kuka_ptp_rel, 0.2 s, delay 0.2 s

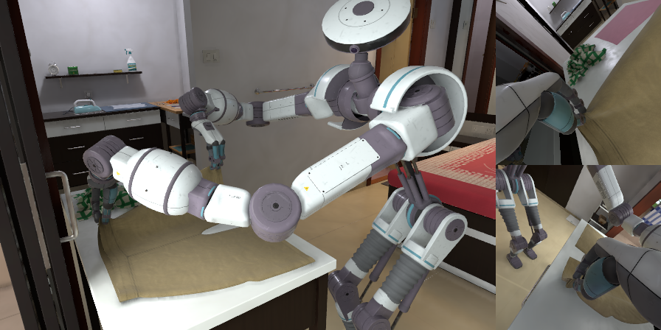R joints 84 63 -49 114 111 -90 -60, 563 -258 1011, 2 -6 -100, -32 95 -6, 0, tips 22 52 151, 29 70 154, 6 67 152. L joints 90 11 -43 63 63 -72 -42, 935 -45 949, 18 1 -98, -32 95 -5, 0, tips 26 -51 152, 35 -70 155, 7 -67 153. Torso joints 436. Base. Camera 734 967 1394, -23 -93 -30, -97 25 -3

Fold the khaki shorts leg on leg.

R: PTP_REL {A1 2.22, A2 -2.35, A3 -0.25, A4 1.84, A5 -0.91, A6 -1.24, A7 4.68}
L: PTP_REL {A1 -0.97, A2 1.55, A3 1.46, A4 2.26, A5 1.24, A6 0.22, A7 -0.23}
L: SET_thumb({thumb_x -0.1, thumb_y -1.2, thumb_z 0.0})
L: SET_index({index_x 0.0, index_y -1.8, index_z 1.7})
